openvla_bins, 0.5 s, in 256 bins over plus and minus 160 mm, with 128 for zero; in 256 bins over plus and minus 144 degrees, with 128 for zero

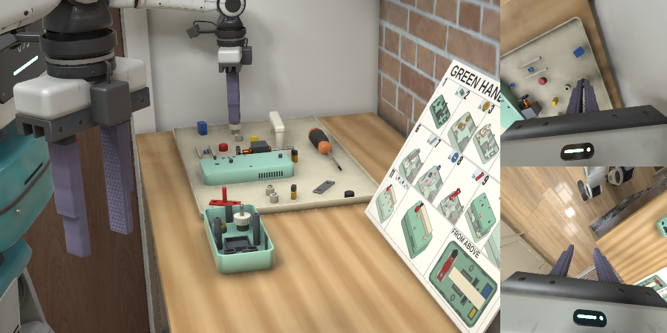R -151 66 787, 3 93 36, 57 -31 76, 49. L -36 -115 1778, 4 93 36, 7 -36 93, 6. Base. Camera 574, -3 -93 -36

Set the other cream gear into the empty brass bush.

128 128 128 128 128 128 97 127 89 108 128 128 128 0 128 128 128
